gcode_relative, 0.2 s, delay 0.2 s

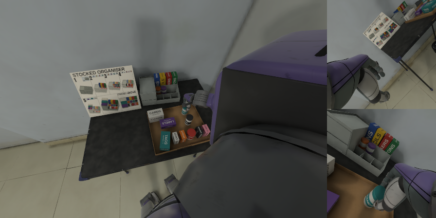R 336 -406 837, 0 0 -100, 89 -45 0, 23, tips 15 20 125, 15 72 126, 7 44 66, -10 41 58. L 176 455 881, 27 3 -96, -81 54 -21, 40, tips 15 -19 124, 24 -74 125, 6 -75 125, -10 -40 66. Base. Head -35 55. Camera 71 -41 1417, 47 -33 -82, -57 -82 0

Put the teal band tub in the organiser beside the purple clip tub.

T1 G91 G1 X36.3 Y-4.1 Z23.7 A-0.7 B-1.1 C0.0 S7.7
T2 G91 G1 X0.0 Y0.0 Z0.0 A0.0 B0.0 C0.0 S40.1
